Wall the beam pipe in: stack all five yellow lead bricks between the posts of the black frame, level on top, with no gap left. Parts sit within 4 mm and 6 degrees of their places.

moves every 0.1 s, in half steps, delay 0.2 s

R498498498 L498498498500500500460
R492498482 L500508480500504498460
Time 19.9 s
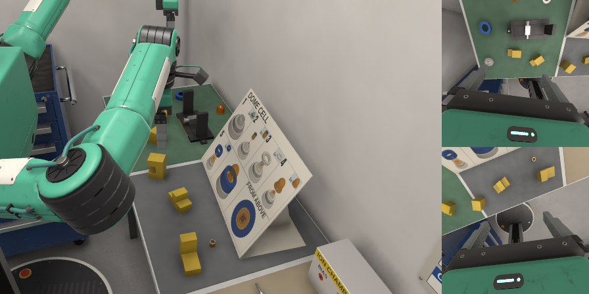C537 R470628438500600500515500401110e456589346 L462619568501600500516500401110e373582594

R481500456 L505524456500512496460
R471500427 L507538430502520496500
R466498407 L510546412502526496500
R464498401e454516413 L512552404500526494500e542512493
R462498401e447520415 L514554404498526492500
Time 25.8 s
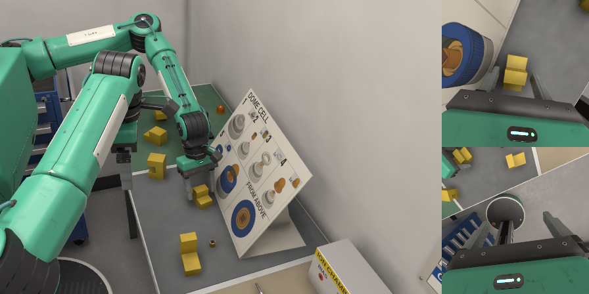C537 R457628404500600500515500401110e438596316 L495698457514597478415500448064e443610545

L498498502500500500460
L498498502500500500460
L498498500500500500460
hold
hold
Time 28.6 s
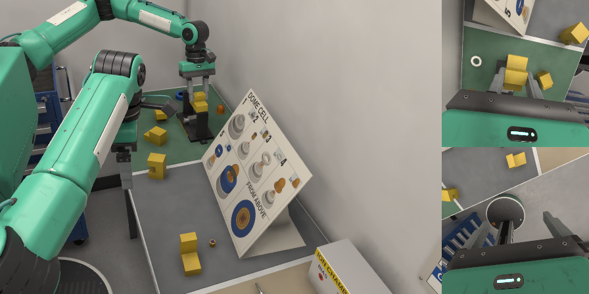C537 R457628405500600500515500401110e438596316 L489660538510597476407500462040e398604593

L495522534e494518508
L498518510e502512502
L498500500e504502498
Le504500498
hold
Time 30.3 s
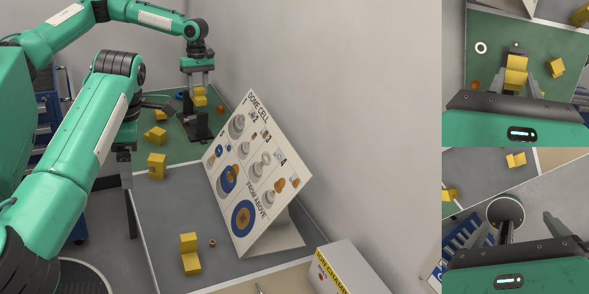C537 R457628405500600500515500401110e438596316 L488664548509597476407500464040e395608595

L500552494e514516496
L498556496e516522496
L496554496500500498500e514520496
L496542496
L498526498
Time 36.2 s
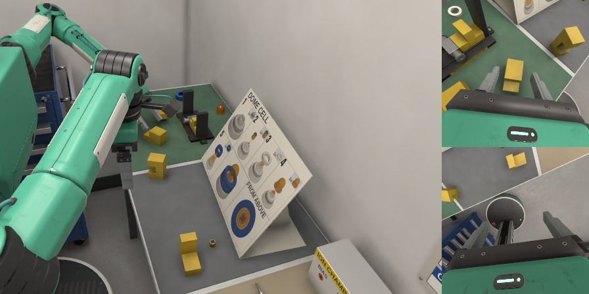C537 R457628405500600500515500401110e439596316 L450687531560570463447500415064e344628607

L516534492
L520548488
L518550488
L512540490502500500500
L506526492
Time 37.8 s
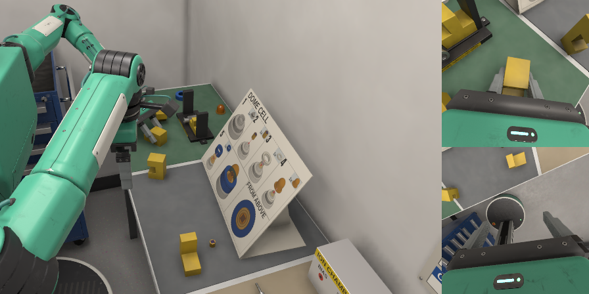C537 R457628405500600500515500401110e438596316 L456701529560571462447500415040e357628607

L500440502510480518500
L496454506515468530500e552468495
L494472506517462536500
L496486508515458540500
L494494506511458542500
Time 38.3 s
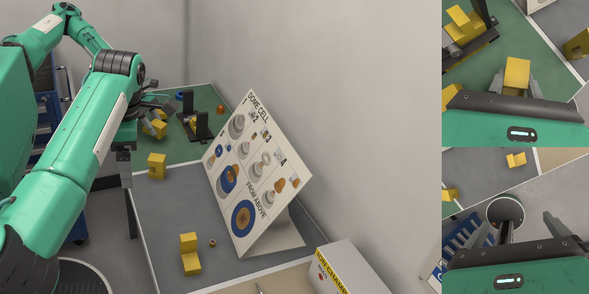C537 R457628405500600500515500401110e438596316 L455693530553582476459499409040e361624607

L494490506507460542500
L492490504505458542500e576468475
L492490502501458544500e570470473
L492488500497458544500
L492486498495458544500
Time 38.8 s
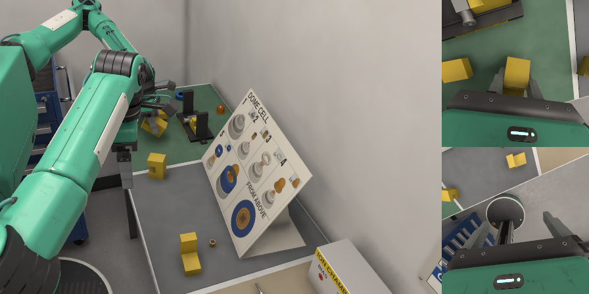C537 R457628405500600500515500401110e438596316 L453693533520598499497500400040e382617602

L494486498491460542500
L494486496487460542500
L494484494483458542500
L494484494481458540500
L496484492477458538500
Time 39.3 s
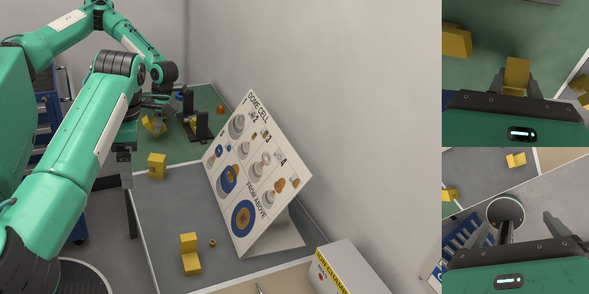C537 R457628405500600500515500401110e438596316 L451693532477597490538500408040e395616597

L498484492475458538500e508520498
L498486492473460536500e504522500
L500490492471462531500e496524504
L500510492478472522500e498524502
L500528496486484512500e506526498
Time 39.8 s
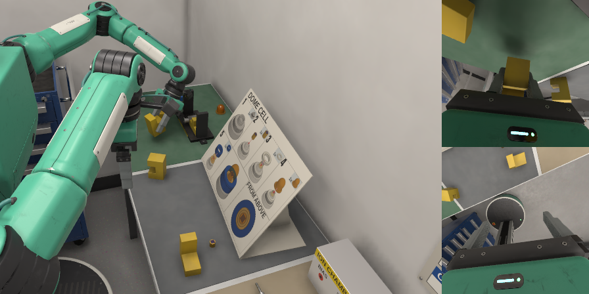C537 R457628405500600500515500401110e438596316 L451692531457581461568500426040e396620597

L498522498494492506500e508516496
hold
L498492498
hold
hold
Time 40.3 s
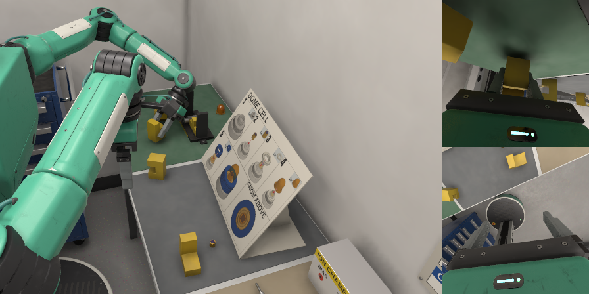C537 R457628405500600500515500401110e438596316 L451697530456571445578500437040e395625597

hold
L498492498
L498494496498500500500
L498498496
L498502498
L500502500
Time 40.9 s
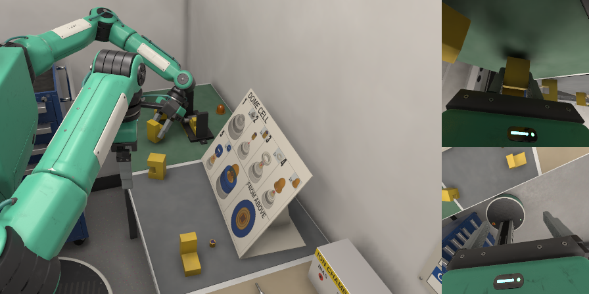C537 R457628405500600500515500401110e438596316 L451698529456571445578500437040e395625597

L500502500
L498500500
L498496498
hold
L498492500
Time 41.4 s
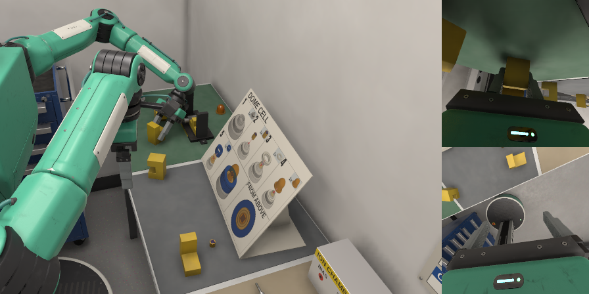C537 R457628405500600500515500401110e438596316 L451700530456571445578500437040e396626597

hold
hold
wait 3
L496498496500500500520
hold
hold
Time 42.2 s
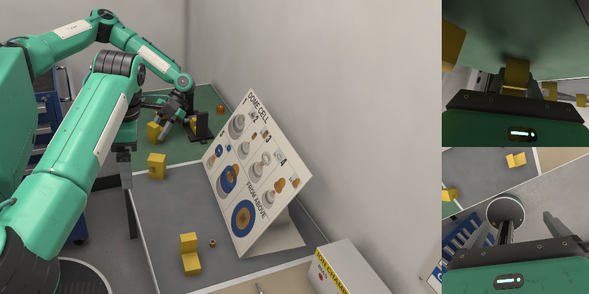C537 R457628405500600500515500401110e438596316 L451700530456571445578500437042e396626597

hold
hold
hold
L498498500
hold
hold
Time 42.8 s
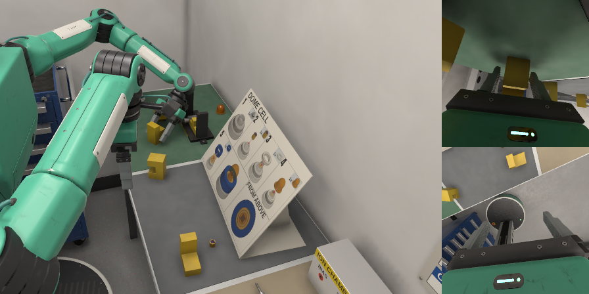C537 R457628405500600500515500401110e438596316 L451700529456571445578500437060e396626597

L498498498514500488500
L498498498528500477500
L498494500541502467500
L498494500547500463500
L500492500549500461500
L500492502549500461500e502458494
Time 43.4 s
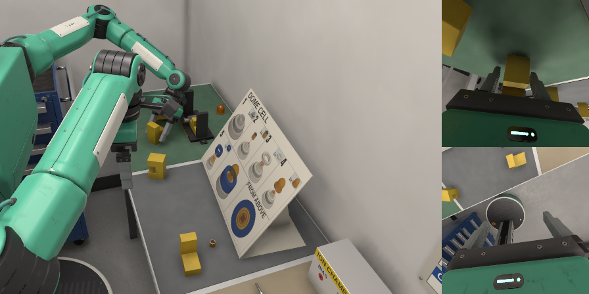C537 R457628405500600500515500401110e438596316 L451700529470588464577500437060e392620598

L500492502543500467500
L500490500532500475500
L500494500516500486500
L500496500506500494500
hold
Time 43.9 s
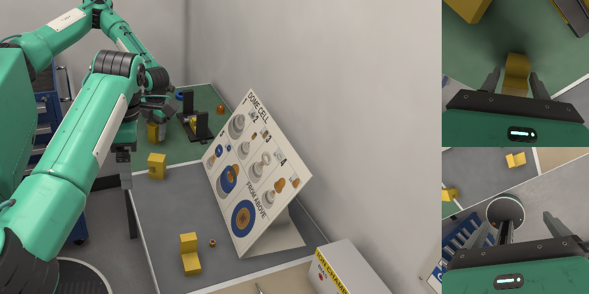C537 R457628404500600500515500401110e438596316 L451698530497600497578500437060e393613597

L498498500
hold
L500500502
L502500504500502500460
L500498504500500500460
L498498502500500500460
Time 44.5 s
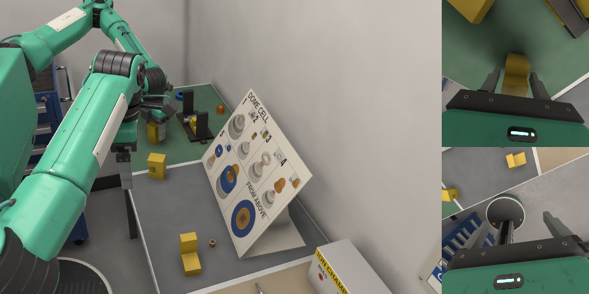C537 R457628405500600500515500401110e438596316 L451698530500600500578500437060e393612597

L498498500500500500460
hold
hold
L514478518500484500500
L531456539500468500500
L545430553500454498500
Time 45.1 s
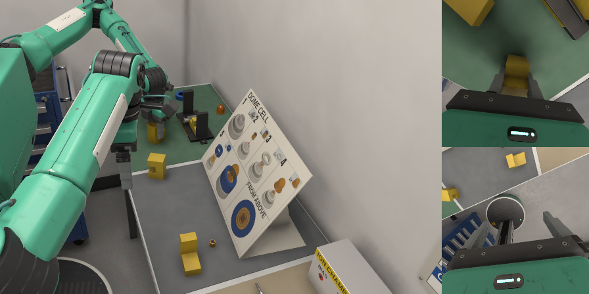C537 R457628405500600500515500401110e438596316 L452698531500600500578500438040e392613597

L549410559500448498500
L553406563500446498500e488470500
L555412563500444500500e500468494
L555416563500444500500e506474492
L553416563502444500500e510476490
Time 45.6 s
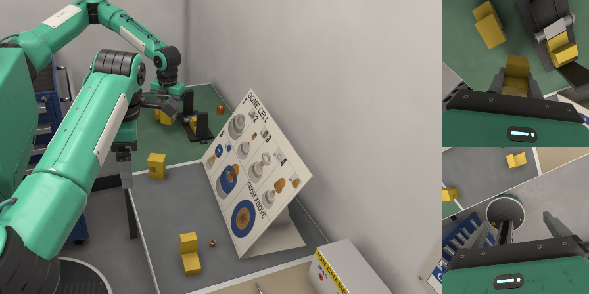C537 R457628405500600500515500401110e438596316 L465681547500600499598500478040e388607598

L553416563502444498500e514474488
L549424561502448498500e518476486
L537458547500460498500e520488488
L524496526500474500500e516500492
L510508510502488500500e514502494
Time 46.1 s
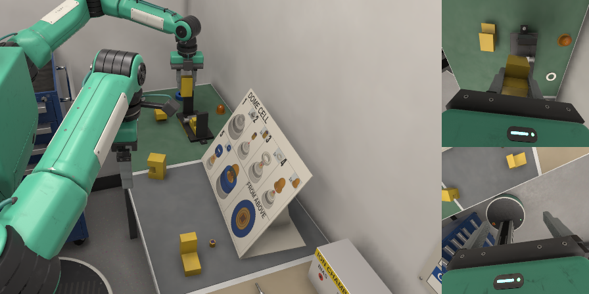C537 R457628405500600500515500401110e438596316 L478663562500600499597501524040e390602596

Le508500496
hold
hold
hold
hold
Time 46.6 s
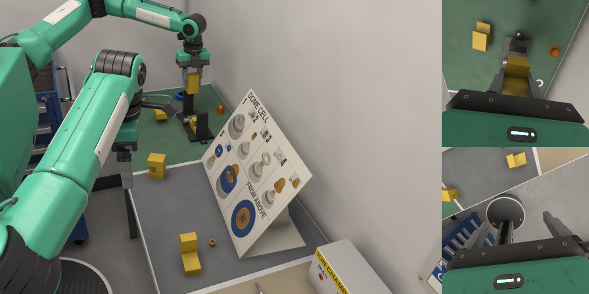C537 R457628405500600500515500401110e438596316 L481665566500600500593500536040e391603596

hold
L498488496
hold
hold
hold
L496510496
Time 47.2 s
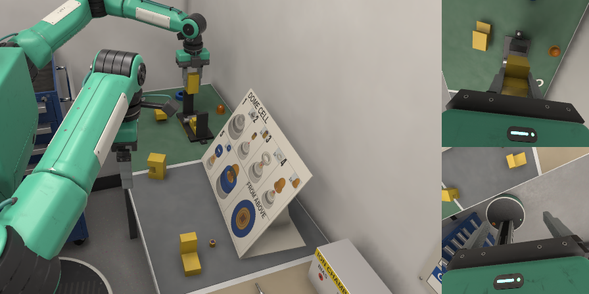C537 R457628405500600500515500401110e438596316 L481665566500600500593500536040e392603595

L496530498500498498500
L494546502e506518502
L494550504e508516500
L494552500e512516498
L496550498e514520498
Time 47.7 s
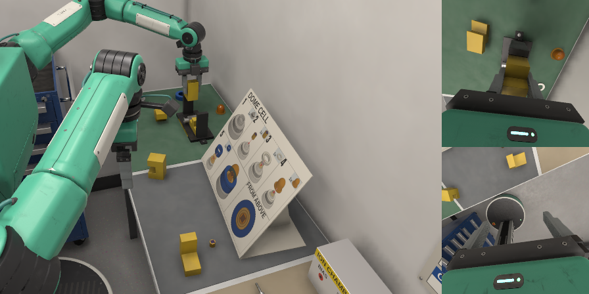C537 R457628405500600500515500401110e438596316 L481676567501600499593500536040e392606596

L498538496e514512496
L496524496
L496506496
L496494498
hold
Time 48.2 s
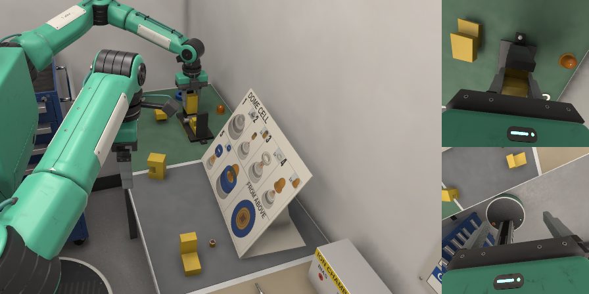C537 R457628405500600500515500401110e438596316 L481688567501600499593500536040e393610596

hold
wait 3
L498490498
L500494498
L498498498
L498500498
